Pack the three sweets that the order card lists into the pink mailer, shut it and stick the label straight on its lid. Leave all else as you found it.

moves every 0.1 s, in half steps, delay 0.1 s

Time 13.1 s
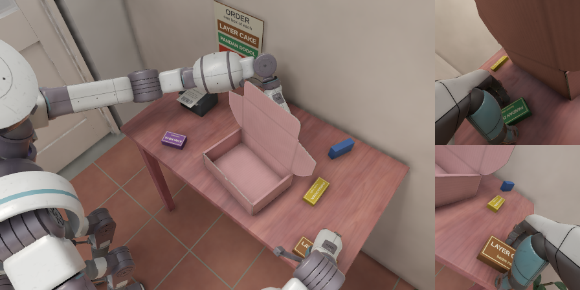C555 R557738314500600500566500575070t522513653i530603655m506603655e456711226 L541737433503600494454507589056t522480653i530404654m506404654e422699461

Rt500504500i500495500m500495500 Lt500496500i500504500m500505500
Rt500504500i500495500m500495500 Li500504500
Rt500504500i500495500m500495500 Lt500497500i500504500m500505500
Rt500504500i500495500m500495500 Lt500497500i500504500m500504500
Rt500504500i500495500m500495500 Lt500496500i500504500m500504500
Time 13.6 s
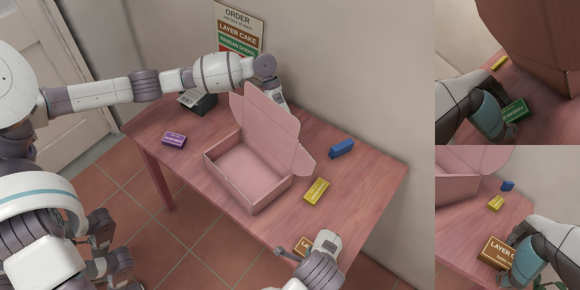C555 R557738314500600500566500575058t522517653i530596655m506595655e456711226 L541737433503600494454507589044t522475653i530410654m506411654e421699461

Rt500504500i500495500m500499500 Lt500501500i500504500m500504500
Rt500502500i500499500m500499500 Li500504500m499500500
Rt500506499i500497499m500498499 Lt500497500i500501500
Rt500511499i500494499m500496499 Lt500491499i500501500m500501500
Rt500512499i500493499 Lt501486498i500504499m501503499
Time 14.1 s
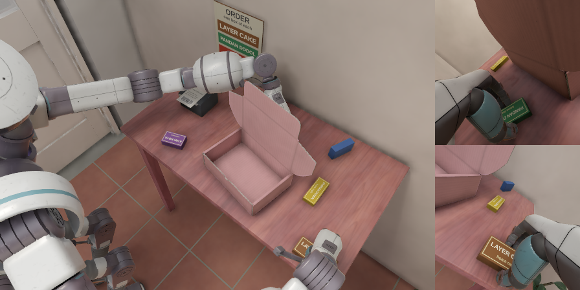C555 R557738314500600500566500575052t522519653i530592655m506592655e456711226 L541737433503600494454507589040t522475653i530415654m505414654e422699461

Rt501513498i500492499m500495499 Li500506499
Ri500492499m500495499 Lt501488498i500508498m500506499
Rt501513498m500494499
Rm500495499 Lm500505499
hold
R500484500 L500486500
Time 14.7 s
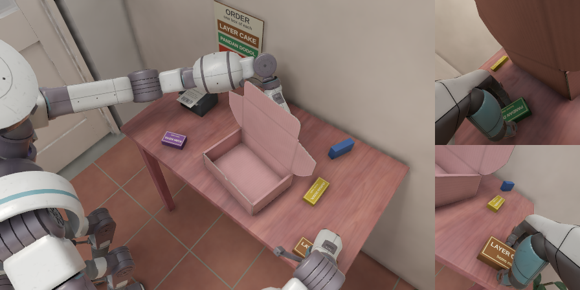C555 R557738314500600500566500575049t522521653i530590655m506590654e456711226 L541737433503600494454507589036t522472653i530415654m506415655e421699461

R500456500 L500458500
R489434515 L483438511500490500500
R469428537499504498500 L454436526501472502500
R453434557497506499500 L428452542501460502500
R446442570498506501500 L416464549500456500500
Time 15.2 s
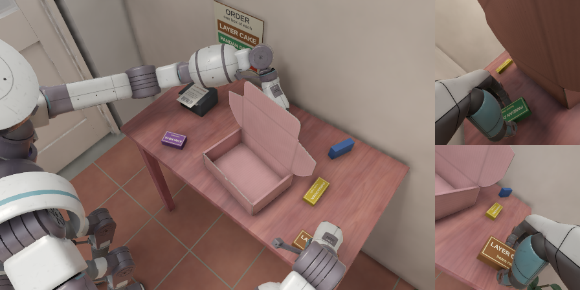C555 R555727317500600500566500575049t522521653i530590655m506590654e458706225 L537727435502600495446506584036t522472653i530415654m506415655e417699467

R441454574501506502500 L413476546498456501500e397532582
R442458573500508500500 L413478542499456503500e400520575
R442460573500508500500 L411478541500454504500
R441462576501506502500e531514537 L408476540499454503500
R439470577501506502500 L407476531499452503500
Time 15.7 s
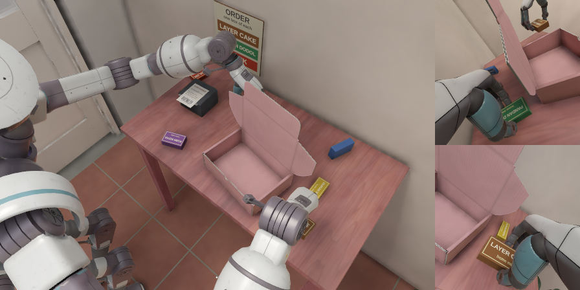C555 R540715337501600499572500570049t522521653i530590655m506590654e465703229 L514719448503600497416504554036t522472653i530415654m506415655e390706489

R438480579501506502500 L407474519500450504500
R436488580500506500500 L406472502500448504500
R436494580500506500500 L409470486501448504500
R442498582500506500500 L415470468501448504500
R449504586501506502500 L423470450501448504500
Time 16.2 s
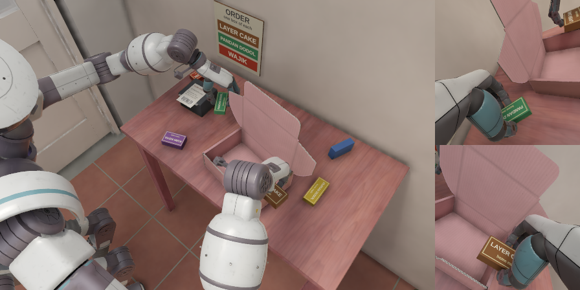C555 R523710358500600499576500565049t522521653i530590655m506590654e474709244 L489712451503600498401503510036t522472653i530415654m506415655e369708499

R464512580501506502500 L440472433501450504500
R483516567 L458474418500450504500e563486480
R496514545500502500500 L476476415500458504500e578464481
R499506520 L488480425502468506500e576448486
R499500503502500499500 L496486450501480504500e556454489
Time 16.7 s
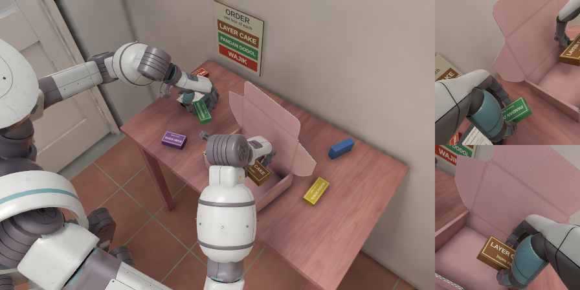C555 R515713377500600499579501562049t522521653i530590655m506590654e481717264 L474706434502600499406501465036t522472653i530415654m506415655e376705497

L500492477501492502500
hold
hold
hold
R501524497
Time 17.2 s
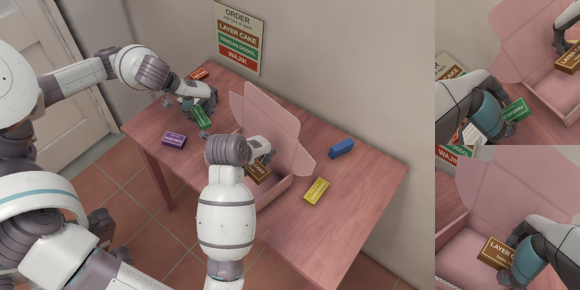C555 R515713378500600500579500562049t522521653i530590655m506590654e481717264 L473704427500600500410500456036t522472653i530415654m506415655e383699496

R499552498
R500572500
R500574500
R500570500
R500558500
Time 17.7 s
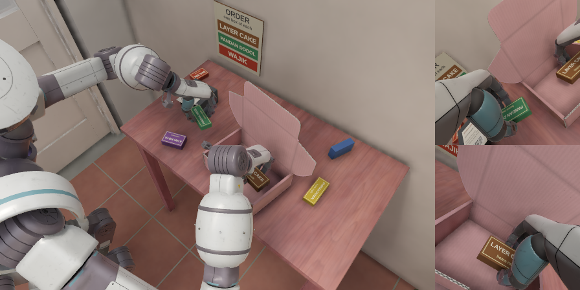C555 R515727378500600500579500562049t522521653i530590655m506590654e476722260 L473704427500600500410500456036t522472653i530415654m506415655e383699496

R500542500
R499528498
R499512498
hold
hold
